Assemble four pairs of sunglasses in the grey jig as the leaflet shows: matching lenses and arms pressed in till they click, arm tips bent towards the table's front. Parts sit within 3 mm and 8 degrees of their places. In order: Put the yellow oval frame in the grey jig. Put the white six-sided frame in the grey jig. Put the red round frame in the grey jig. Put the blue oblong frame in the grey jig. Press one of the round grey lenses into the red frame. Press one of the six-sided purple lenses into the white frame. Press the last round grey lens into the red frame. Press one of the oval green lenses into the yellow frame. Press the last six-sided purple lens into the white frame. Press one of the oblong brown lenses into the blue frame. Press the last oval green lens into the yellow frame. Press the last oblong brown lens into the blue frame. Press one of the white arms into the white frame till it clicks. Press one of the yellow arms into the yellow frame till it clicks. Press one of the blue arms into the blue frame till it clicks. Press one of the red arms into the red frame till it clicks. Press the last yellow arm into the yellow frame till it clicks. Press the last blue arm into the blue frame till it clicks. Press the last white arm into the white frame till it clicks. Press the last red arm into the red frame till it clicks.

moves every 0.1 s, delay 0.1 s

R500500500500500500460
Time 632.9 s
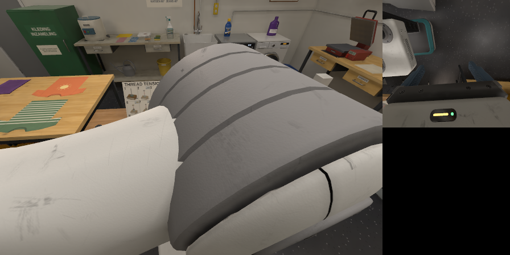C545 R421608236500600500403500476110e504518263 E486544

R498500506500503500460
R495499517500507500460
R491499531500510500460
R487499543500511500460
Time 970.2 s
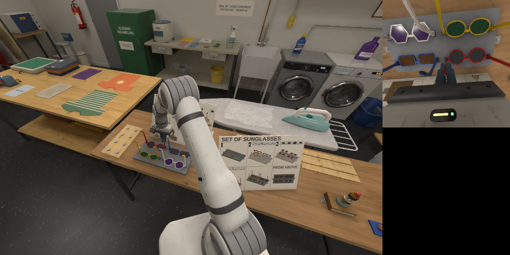C544 R455676401497600492405500532003e489557342 E487544

R500501500
R500502500
R500502500
hold
hold
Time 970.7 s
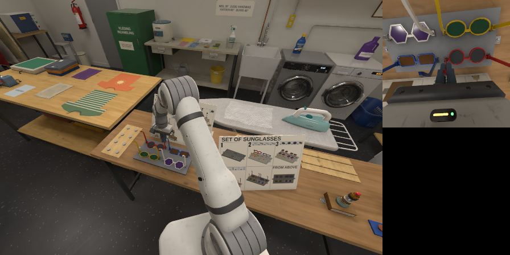C544 R455676401497600492405500532003e489558343 E487544

R500500500501500500513
hold
hold
hold
hold
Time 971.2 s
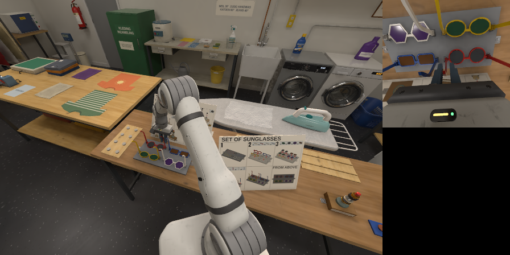C544 R455676401497600493405500532016e489557342 E487544

hold
R500494500
R500483500
R500471500
R500462499
R500459499
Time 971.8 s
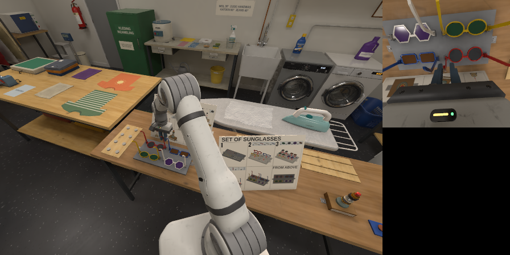C544 R455670401497600493405500532016e490554340 E487544

R500460500
R500471500
R500486500
hold
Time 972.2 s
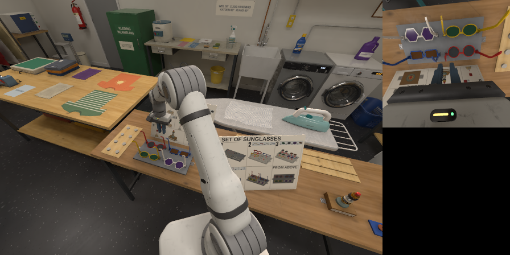C544 R455655401497600493405499532016e493547335 E487544

hold
hold
R498498492500500499540
R494495483501500499540
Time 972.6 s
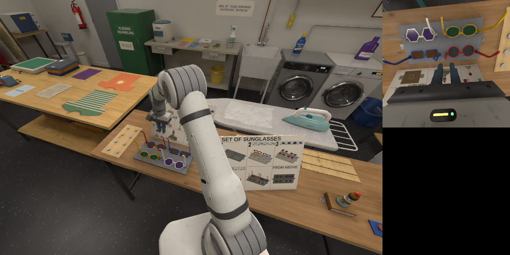C544 R455654401497600493405500532016e493547335 E487544

R490492471502500499540
R488490463502500500540
R486488457502500500540
R485488455501500499540
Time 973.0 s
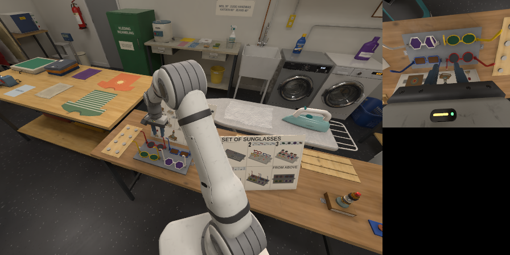C544 R452651390498600495405500532042e492541327 E487544

R484487453501500499539
R484488453501500499500
R485487453502500500500
R485488455
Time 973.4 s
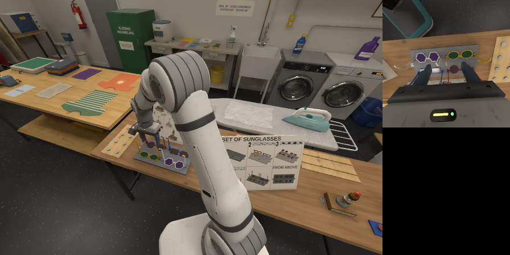C544 R445646371499600497405500532078e492533314 E487544

R486489460501500500500
R488491467501500499500
R492493475
R495495482
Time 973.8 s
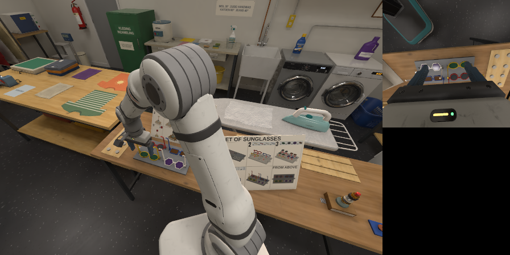C544 R439642354500600500405500532090e492527303 E487544

R497498490
hold
R499500500500500500500
hold
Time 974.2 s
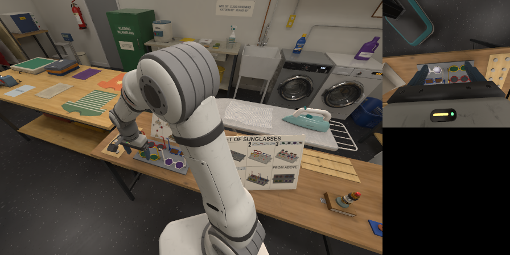C544 R438641349500600500405500532090e493526300 E487544

hold
hold
hold
hold
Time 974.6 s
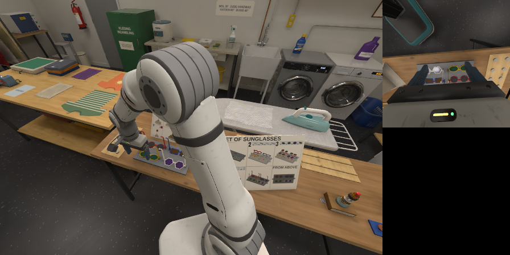C544 R437641349500600500405500532090e493526300 E487544

hold
hold
hold
hold
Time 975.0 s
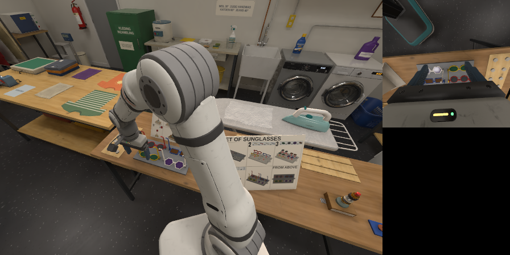C544 R437641349500600500405500532090e493526300 E487544

done
